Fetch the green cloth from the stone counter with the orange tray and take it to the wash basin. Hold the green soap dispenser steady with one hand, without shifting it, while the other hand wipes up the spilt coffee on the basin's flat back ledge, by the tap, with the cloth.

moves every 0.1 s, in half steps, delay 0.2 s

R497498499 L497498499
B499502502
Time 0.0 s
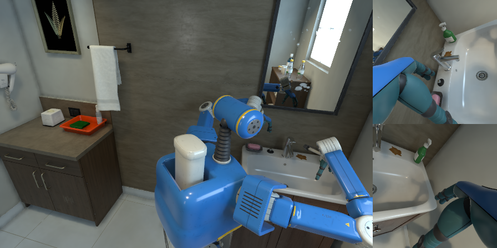C526 R673658448500600500588500547096t515488623i521606624m504606625e652645361 L620643525500600500412500453096t515512623i521394624m504394625e538626563

B495506506
B489512512
B483518519
B478524525
R490492506 B474530531
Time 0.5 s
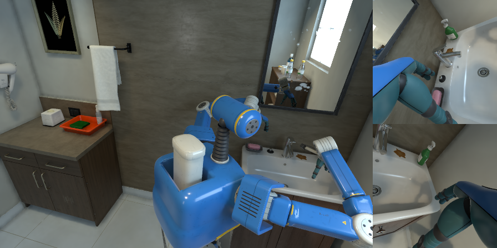C526 R667659455499600500587501550096t515488623i521606624m504606625e648645368 L611643529499600500414500450096t515512623i521394624m504394625e527626566

B470534536
B465538541
B461541545
B458544549
B455547552
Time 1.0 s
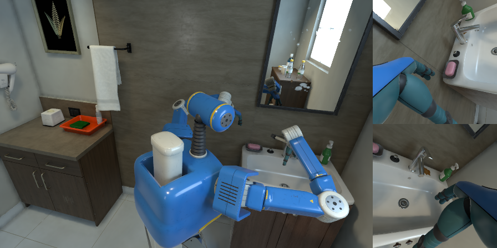C526 R636658483500600500578501562096t515488623i521606624m504606625e630645393 L570644548500600500422500438096t515512623i521394624m504394625e482626572

B453550554
B451551555
B451551556
B452551556
B452551555
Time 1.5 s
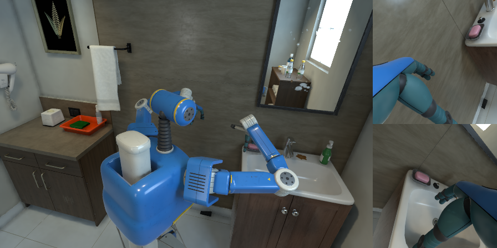C526 R586658513500600499564500577096t515488623i521606624m504606625e599645424 L508644564500600500436500423096t515512623i521394624m504394625e418626569

B454549553
L500496496 B457546550
B459544548
B462540544
B466536539
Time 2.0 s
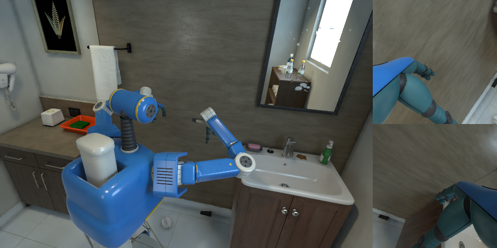C526 R533658532500600499548500588096t515488623i521606624m504606625e564645447 L446644566500600500452500412096t515512623i521394624m504394625e358626554

B471531534
B475527529
B480522523
B486516517
B492510511
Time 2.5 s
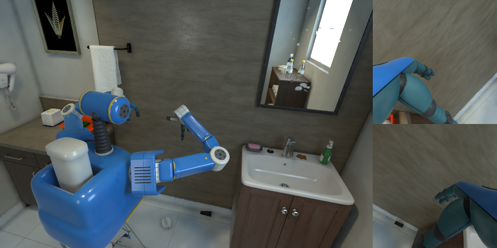C526 R499658538500600500537500593096t515488623i521606624m504606625e540645457 L408643561500600500463500407096t515512623i521394624m504394625e322626538

B497504504
B499504501
B499510501
B499519502
B499527503
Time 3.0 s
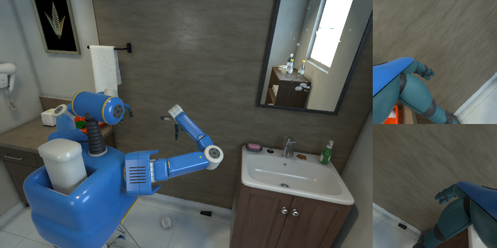C526 R494658539499600500535500594096t515488623i521606624m504606625e534645460 L403643560499600500465500406096t515512623i521394624m504394625e315626535

B498534504
B497541505
B497547506
B497552506
B496556507
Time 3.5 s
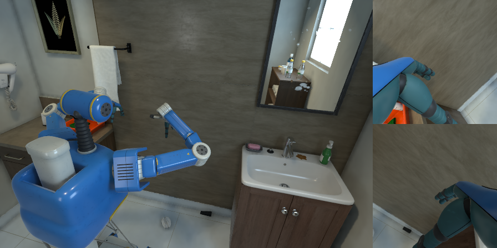C526 R471658547500600500533500594096t515488623i521606624m504606625e514645468 L380643566500600500467500406096t515512623i521394624m504394625e293626539

B496561508
B496566509
B495567509
B495569509
B495571509
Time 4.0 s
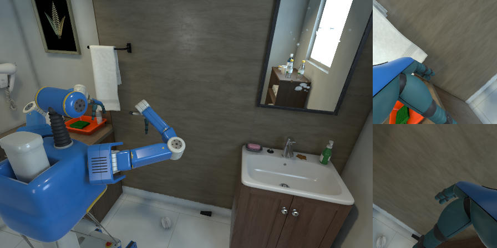C526 R435658558500600500530500595096t515488623i521606624m504606625e480645481 L343644575500600500470500405096t515512623i521394624m504394625e257626545

B495570509
B495570509
B496568509
B496566508
B496563508
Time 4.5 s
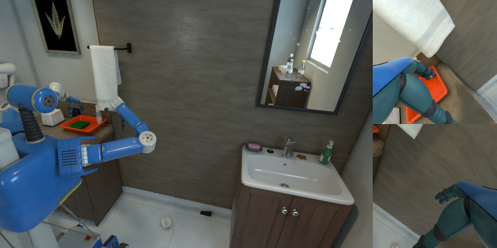C526 R393658570500600500527500596096t515488623i521606624m504606625e442645494 L301643583500600500473500404096t515512623i521394624m504394625e217626551

B496558507
B496553507
B496548506
B497541505
B498535505
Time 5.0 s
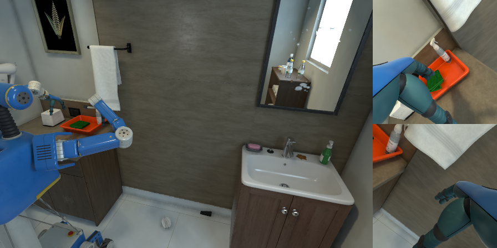C526 R359658578500600500524500597096t515488623i521606624m504606625e410645503 L266644589500600500476500403096t515512623i521394624m504394625e184626554

B498528504
B499520503
B500512502
hold
hold
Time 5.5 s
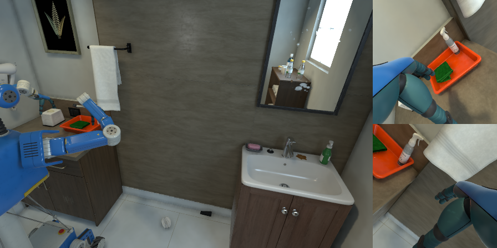C526 R343658582500600500523500597096t515488623i521606624m504606625e396645507 L250644592500600500477500403096t515512623i521394624m504394625e169626556

hold
hold
hold
hold
L499504507
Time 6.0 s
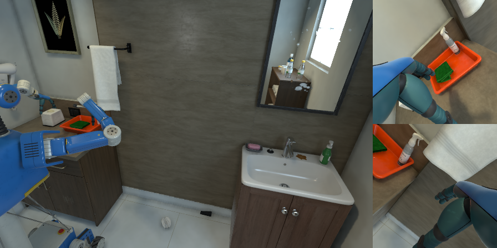C526 R344658582500600500523500597096t515488623i521606624m504606625e396645508 L251643591500600500477500403096t515512623i521394624m504394625e169626556

R501498497 L504510519
L505522538
L506532556
L507544574
L508550585
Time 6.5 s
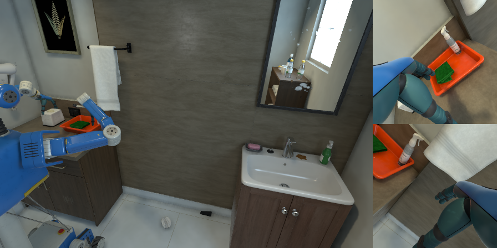C526 R344658581500600500523500597096t515488623i521606624m504606625e396645508 L252648599500600500477500403096t515512623i521394624m504394625e170629557

L509556591
L511556590
L509556591
L510554593
L510554593
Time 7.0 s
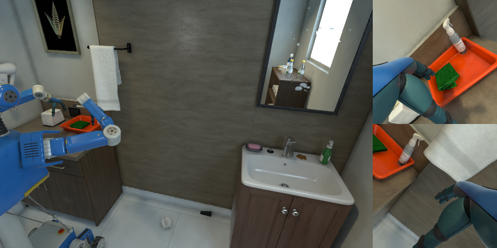C526 R344658582500600500523500597096t515488623i521606624m504606625e396645508 L255662621500600499477499403096t515512623i521394624m504394625e176637563

L509556591e542526522
L509554591e548520524
L510554593
L509554591
L510552588
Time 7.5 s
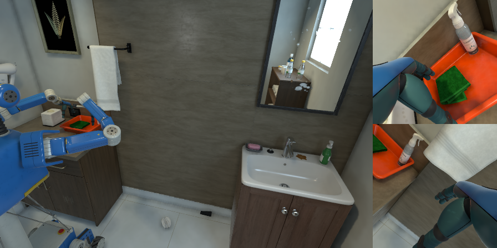C526 R344658581500600500523500597096t515488623i521606624m504606625e396645507 L257676645500600499477499403096t515512623i521394624m504394625e188644569

L508546580
L507538567
L505524545
L504514528
L502502512
